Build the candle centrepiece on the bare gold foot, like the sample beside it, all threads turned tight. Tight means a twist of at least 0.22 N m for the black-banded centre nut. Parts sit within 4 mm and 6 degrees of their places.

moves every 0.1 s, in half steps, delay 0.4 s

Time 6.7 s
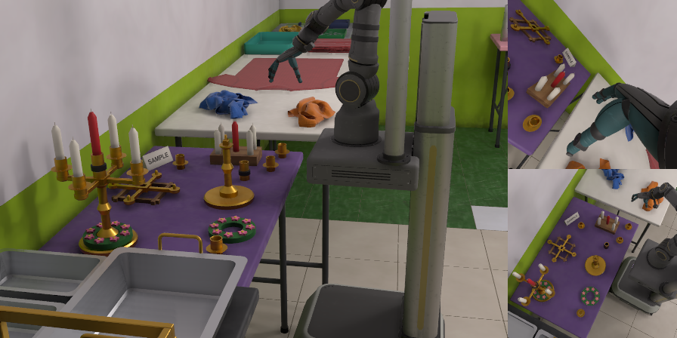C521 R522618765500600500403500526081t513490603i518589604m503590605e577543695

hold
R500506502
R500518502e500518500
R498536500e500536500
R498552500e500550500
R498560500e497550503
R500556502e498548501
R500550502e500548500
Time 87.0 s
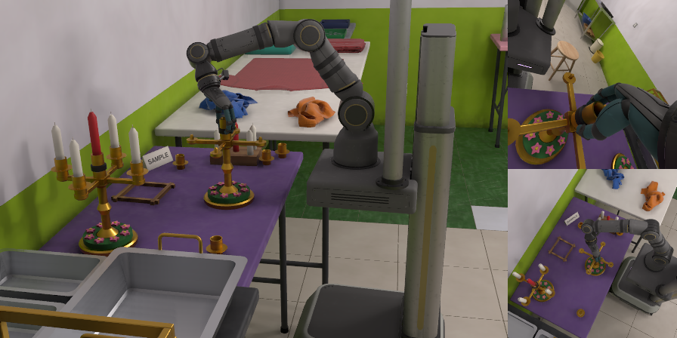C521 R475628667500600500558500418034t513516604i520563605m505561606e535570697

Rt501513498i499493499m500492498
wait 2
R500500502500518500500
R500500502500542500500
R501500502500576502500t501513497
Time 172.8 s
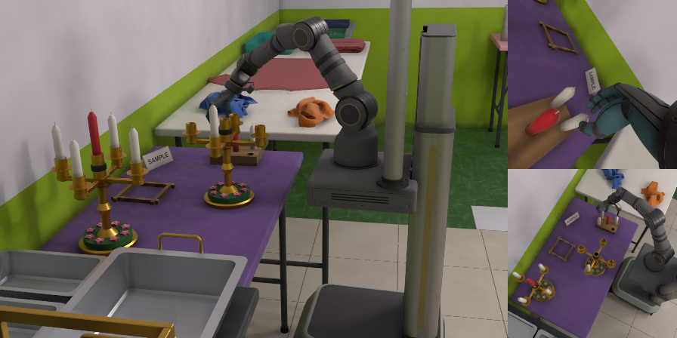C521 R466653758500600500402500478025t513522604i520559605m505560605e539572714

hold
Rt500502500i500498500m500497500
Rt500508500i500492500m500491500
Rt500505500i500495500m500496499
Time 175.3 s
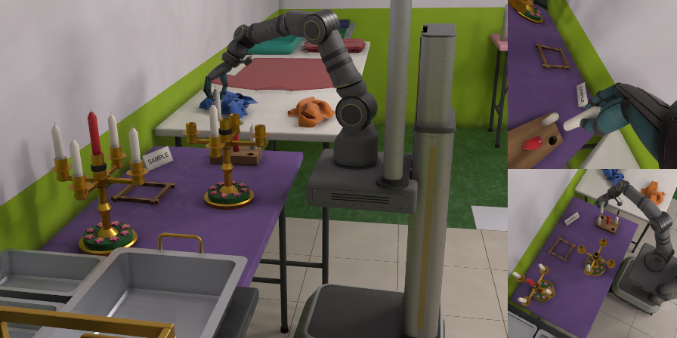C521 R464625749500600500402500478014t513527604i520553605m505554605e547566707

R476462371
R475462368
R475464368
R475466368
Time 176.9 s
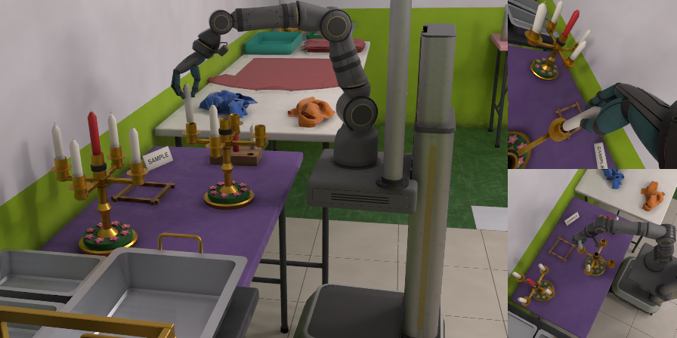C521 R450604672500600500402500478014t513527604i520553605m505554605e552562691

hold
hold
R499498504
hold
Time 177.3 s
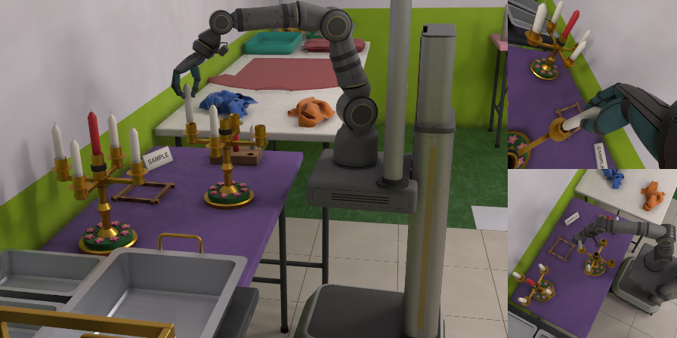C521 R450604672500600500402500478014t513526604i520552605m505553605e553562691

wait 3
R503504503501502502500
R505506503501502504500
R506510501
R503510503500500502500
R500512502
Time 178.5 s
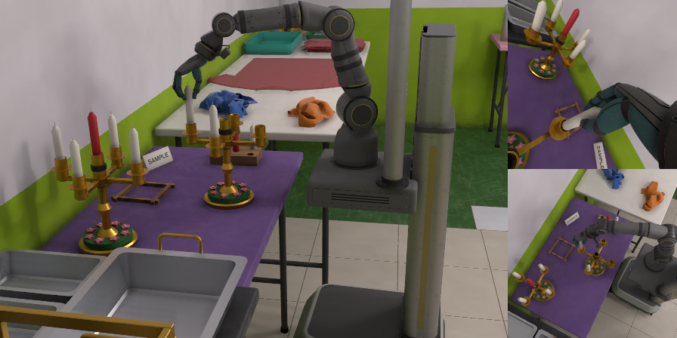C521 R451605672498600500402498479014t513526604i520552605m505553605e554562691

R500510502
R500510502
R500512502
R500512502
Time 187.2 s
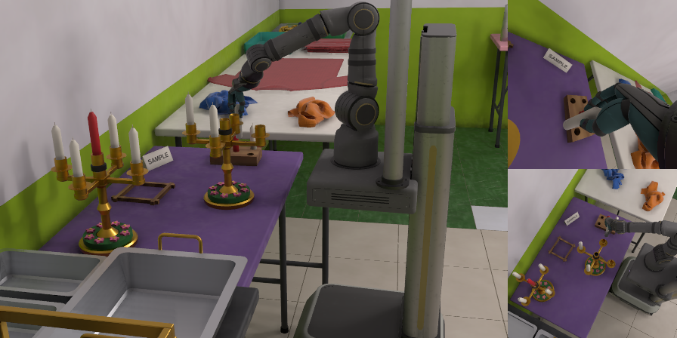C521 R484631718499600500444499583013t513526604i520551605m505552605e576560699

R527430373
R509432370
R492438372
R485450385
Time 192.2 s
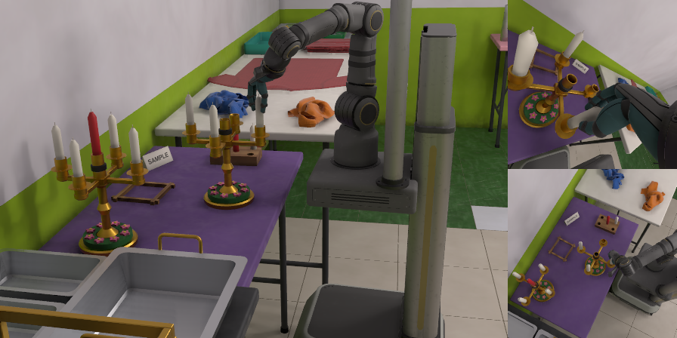C521 R499612661500600501445499583023t512521604i520557605m505557605e574560693

R500442502t501497500i500503500m501503500
R499410504
R497410522500502500500i500503500
R494452566500506500500t500498500
R492506609500508500500m500501500
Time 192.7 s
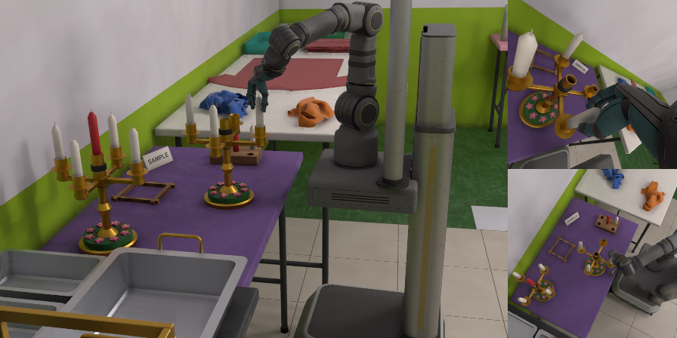C521 R499610661500600501445499583027t512519604i520559605m505559605e574560693

R491544630500510500500
R491560630500510500500
R492566626500508500500
R492568626500508500500
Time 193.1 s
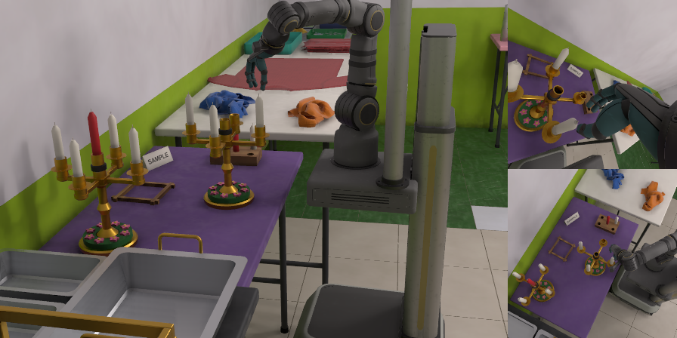C521 R499596665500600501446499584033t513517604i520562605m506562605e575560694

R492566626500508500500e521506515
R490568625500508500500
R490568623500506500500
R490568623500506500500
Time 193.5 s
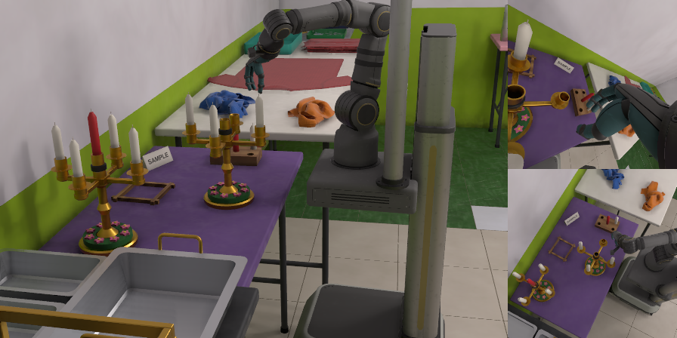C521 R497606689500600500451500587034t513516604i520563605m506563605e584562699

R490566623502508500500
R490568625501508502500
R490568625501508502500
R491566621500506500500
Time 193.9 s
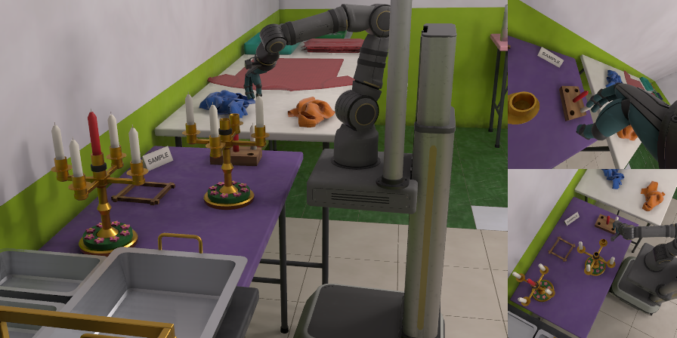C521 R496619712500600500455500589034t513516604i520563605m506563605e587562700

R491564611500506500500
R493560589502506500500
R494556556
R495544528
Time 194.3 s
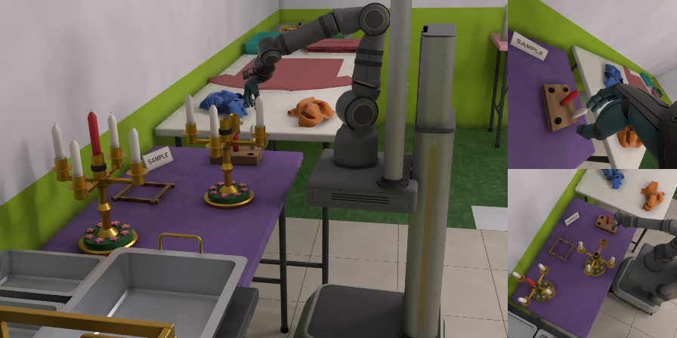C521 R494632735500600500459500591034t513516604i520563605m506563605e581561699

R498524510
R499508504
hold
hold
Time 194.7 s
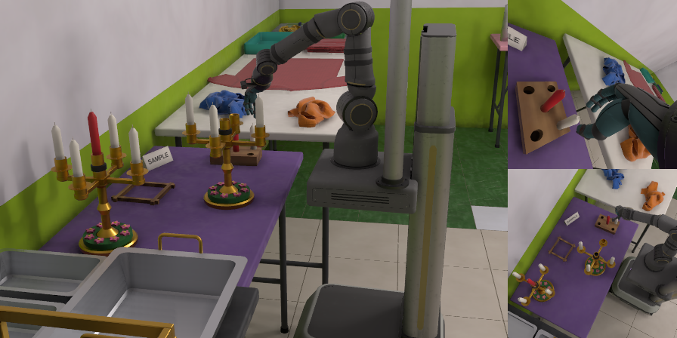C521 R493643751500600500463501593034t513516604i520563605m506563605e568560698

hold
hold
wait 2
R498518501t500502500i500498500m500499500
R498538501t500503500
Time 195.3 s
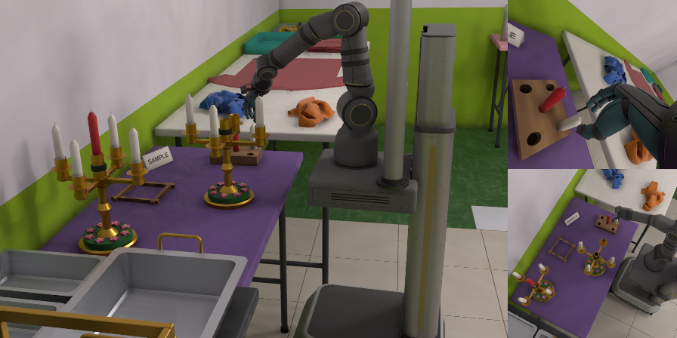C521 R493646753500600500463500593034t513516604i520563605m506563605e565560697

R498552501t501510498i500495499m500495499
R500554500t500502500i500499500m500499500
R500550500t500508498i500495499m500496499
R500544500t499496501i500501501m500500501
R500528502
hold
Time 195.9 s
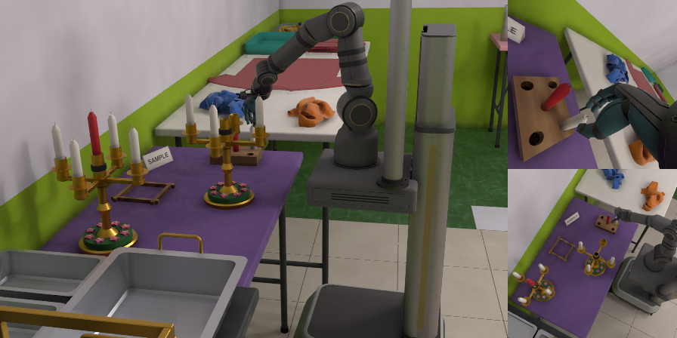C521 R493652753500600500463500593029t513519604i520560605m506561605e561561697

Ri500501500
Rt500503500i500495500m500497500
Rt500509500i500493500m500494500
Rt500510500
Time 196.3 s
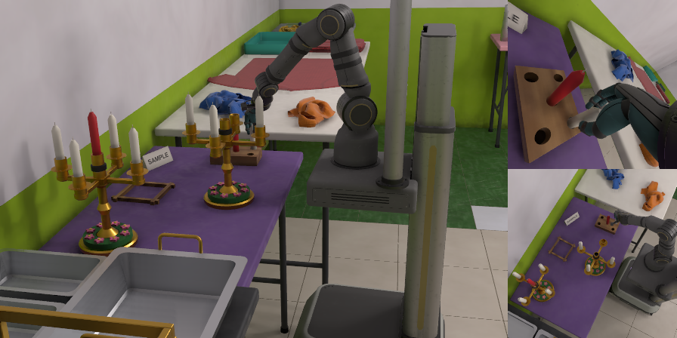C521 R493660753500600500463500593026t513521604i520559606m506559605e554562697

Rt500505500i500493500m500494500
Rt500499500i500497500
Rt501507498i499494498m499496498
Rt502517494i499492496m499493496
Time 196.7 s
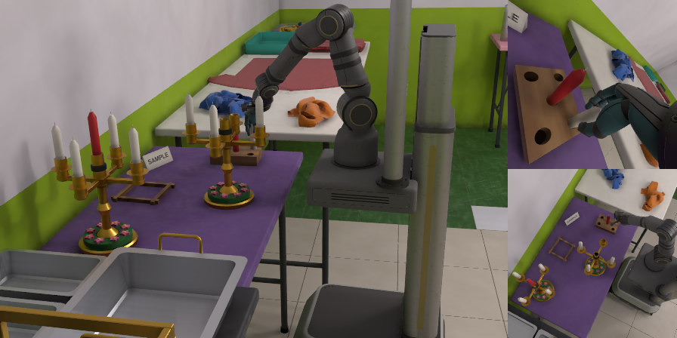C521 R493660753500600500463500593023t512522605i520556606m506557606e554562697

Rt503524491i498490496m499491496
Rm500492496
Rm500491496
Ri498489496
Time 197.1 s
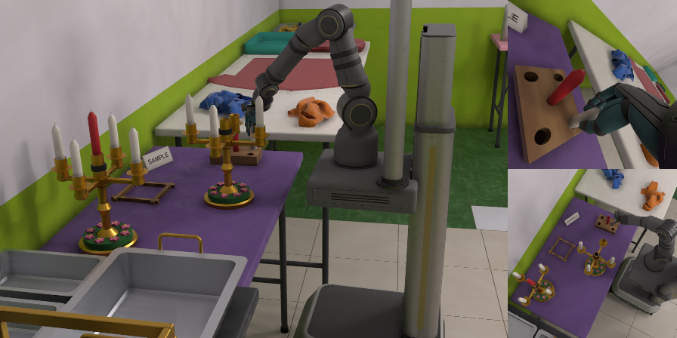C521 R493660753500600500463500593016t512524605i520552606m506553606e554562697

Rt502520492
hold
hold
R500478500
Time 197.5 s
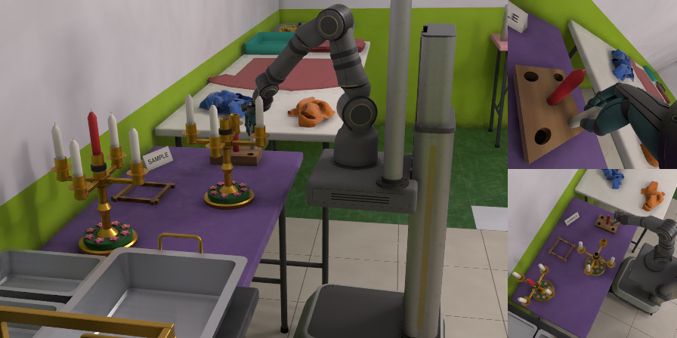C521 R493660753500600500463500593013t513527604i520552605m505553605e554562697

R499454498
R495424486
R493408471
R489400446
R485400426
R482400415
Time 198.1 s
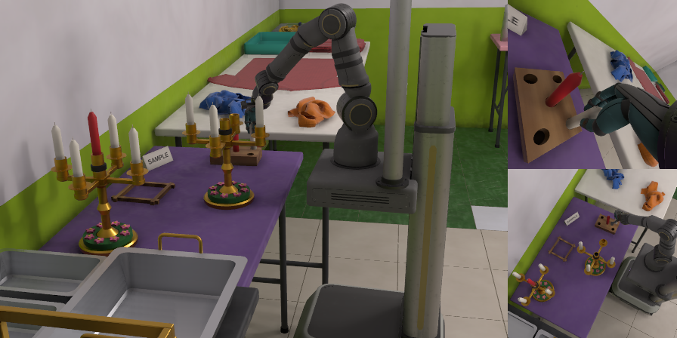C521 R493657753500600500463500593013t513527604i520552605m505553605e557561697

R481402411
R480406406e527502509
R479410402
R477414400
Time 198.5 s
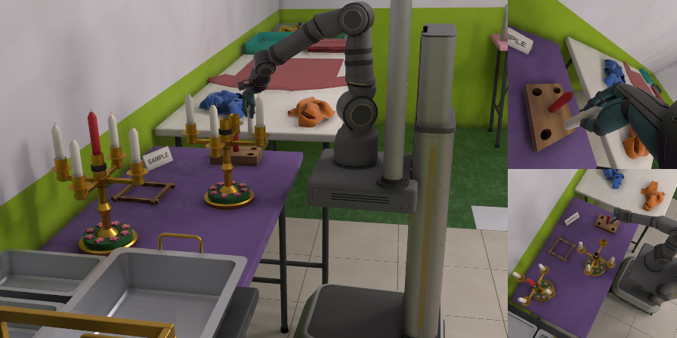C521 R491639744500600500463500593013t513527604i520552605m505553605e571560697

R476420395
R475428391
R474436389498498500500t501520492
R475444393
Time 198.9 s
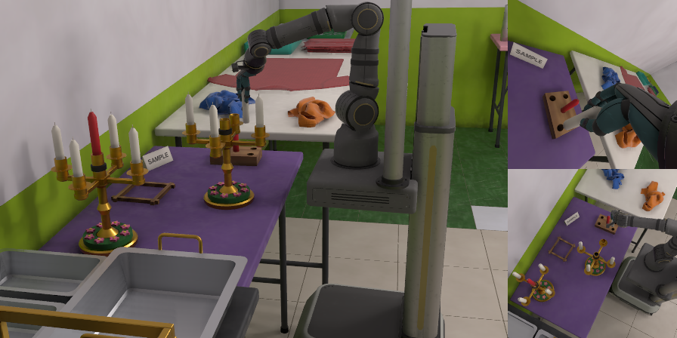C521 R487621727500600500462500593013t513527604i520552605m505553605e577560698

R478456404
R484480430
R490504458
R496512483
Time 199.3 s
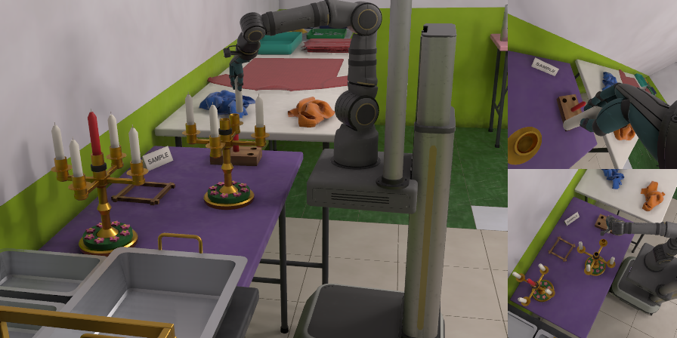C521 R483607706500600500462500593013t513527604i520552605m505553605e573560696

hold
hold
hold
hold
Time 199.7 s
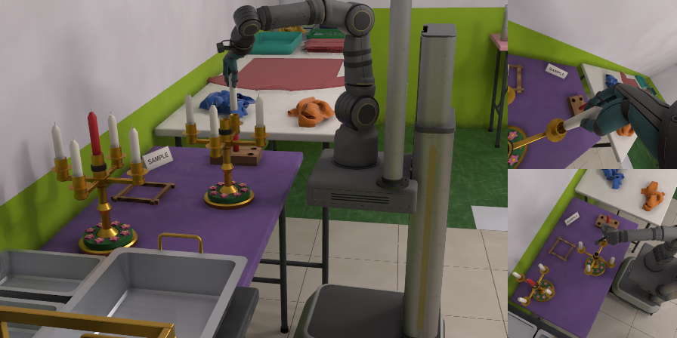C521 R480602692500600500462500592013t512527604i520552605m505553605e567560693

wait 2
R500502502
R500506502
R501510502501502502500
R501512502
R500512500
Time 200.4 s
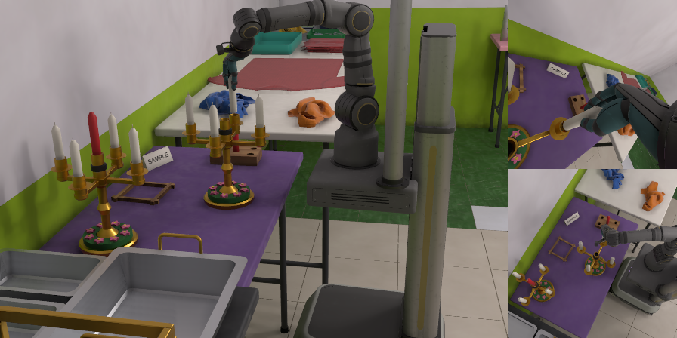C521 R480603691500600500462500592013t512527604i520552605m505553605e567560693

R498512500
R500512502
R500512502
R500512502
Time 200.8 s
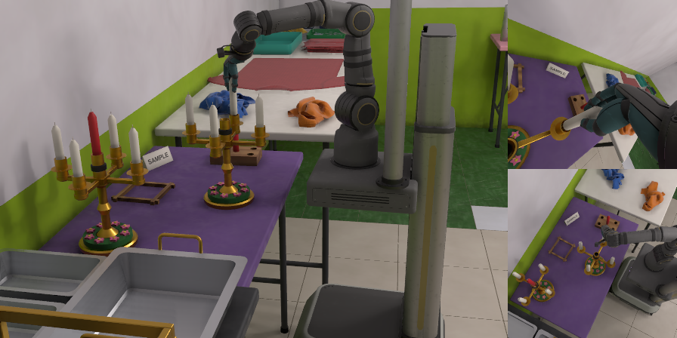C521 R480605691499600500463499593013t512527604i520552605m505553605e568560693

R500512502
R500512502
R500510502
R500510502
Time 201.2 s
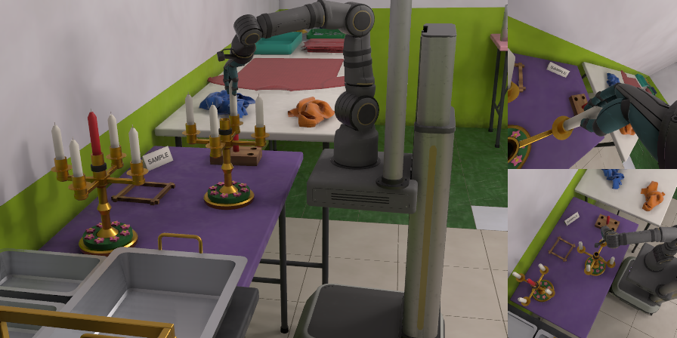C521 R480608691499600500463499593013t512527604i520552605m505553605e568560693

R500512502
R500512502
R500512502
R500512502
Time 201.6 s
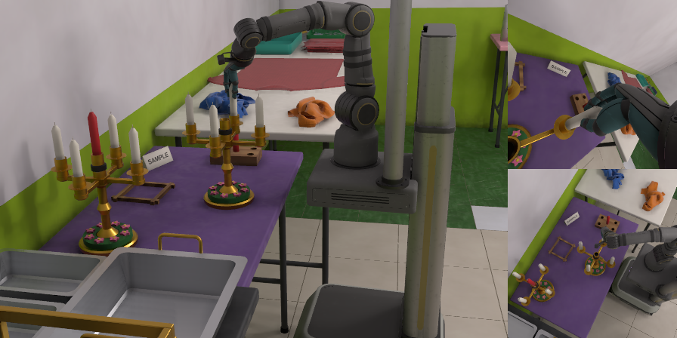C521 R480610691499600500463499593013t512527604i520552605m505553605e567560693

R500512502
R500512502
R498500501
hold
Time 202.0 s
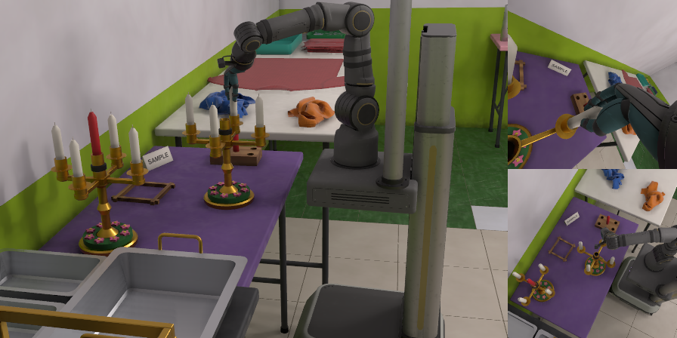C521 R480612691499600500463499593013t512527604i520552605m505553605e567560693

hold
hold
hold
hold
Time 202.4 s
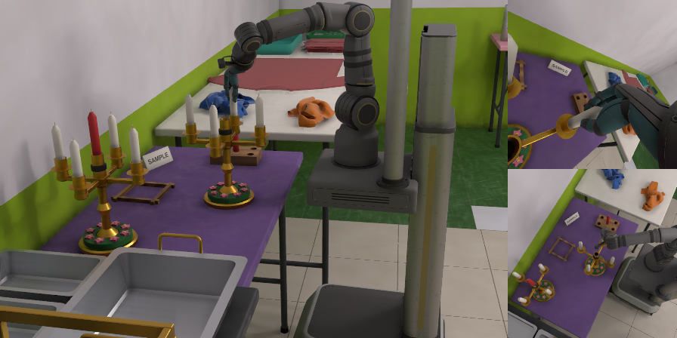C521 R480612691499600500463499593013t512527604i520551605m505553605e567560693

Rt501517494i498491497m500492497
Rt500507498i499496499m500496499
Rt500499500i500501500m500501500
Rt500499500i500501500
Rt500499500i500502500m500502500
Rt500498500i500502500m500502500
Rt500496500i500505500m500505500
Rt501495500i500505500m500505500
Rm500503500
hold
R500498502m500499500
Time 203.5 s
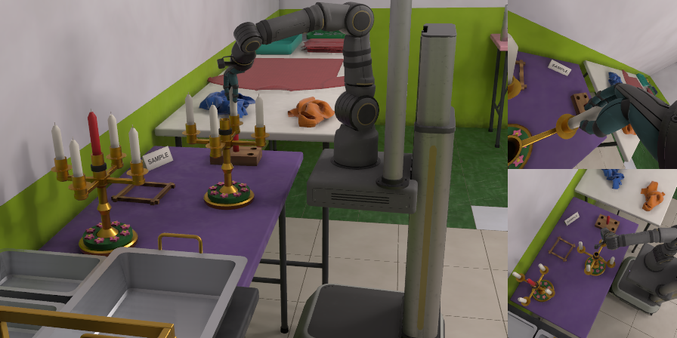C521 R480612691499600500463499593019t512524604i520554605m505556605e567560693

R500480502
R501456504t500498500i500502500m500501500
R519440523500498500500t500497500i500504500m500503500
R542442547
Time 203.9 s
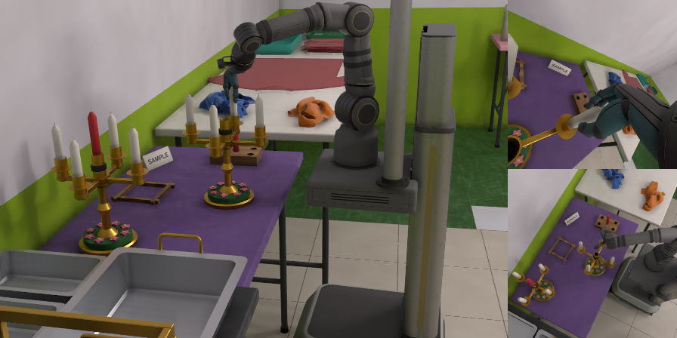C521 R480612691499600500463499593027t513520604i520559605m505560605e567560693

R560468581498496500500
R565502605498494500500m500501500
R543538620500494498500
R511564622500494498500
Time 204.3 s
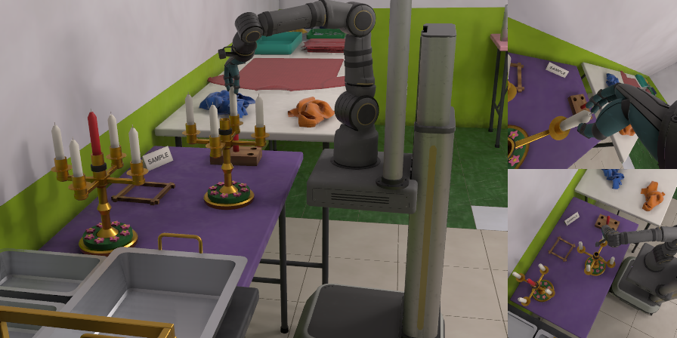C521 R482605693499600500462499593031t513518604i520561605m505561605e569560693

R479582618500492498500
R464588615500492500500
R455592608500494500500
R451592605502494500500
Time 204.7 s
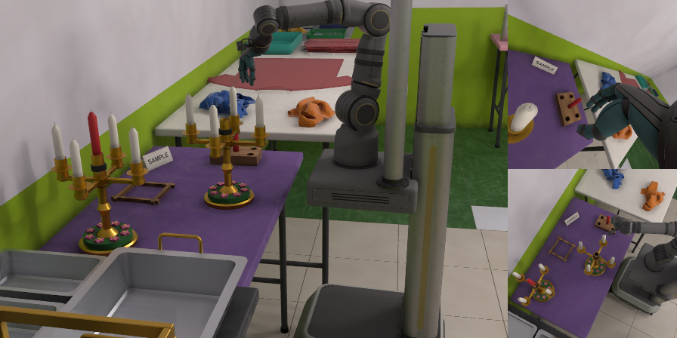C521 R492606712499600500459500591033t513517604i520563605m505562605e583561699

R451592597502494500500
R456586588
R468574564
R480562538500498502500
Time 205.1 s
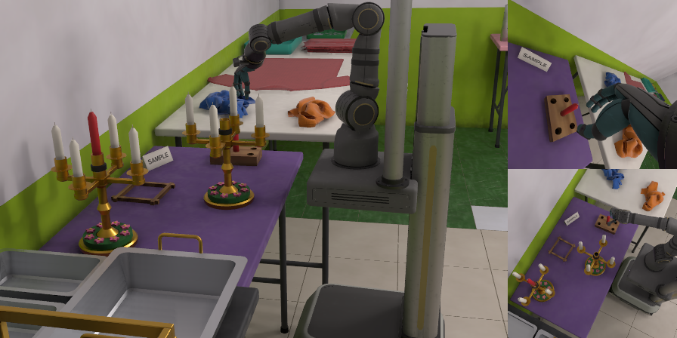C521 R486622733500600499455501589033t513517604i520563605m505562605e578560698

R490540514
R497518505
hold
hold
